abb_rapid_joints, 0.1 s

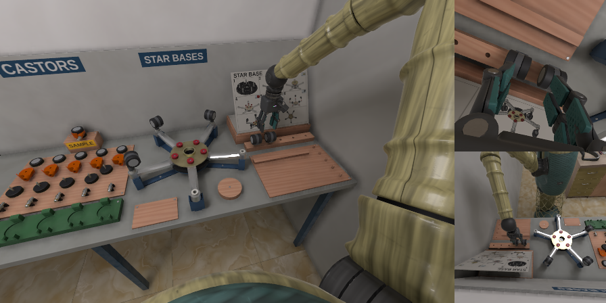R joints 148 33 -3 100 -36 -46 8, 721 -504 140, 4 0 -100, 6 100 0, 56. Torso joints 576. Base. Head -24 42. Camera 127 -35 624, 68 -30 -66, -40 -91 0
MoveAbsJ [148.2,32.8,-3.0,99.7,-35.9,-46.0,7.8], vmax, fine, tool0;
g_MoveTo 56.3;
Set_torso [576.3];
Set_base [0.0,0.0,0.0];
Set_head [-23.9,41.5];

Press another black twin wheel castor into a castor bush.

MoveAbsJ [147.5,33.0,-5.2,98.5,-34.8,-44.6,11.3], vmax, fine, tool0;
Set_head [-23.8,41.5];
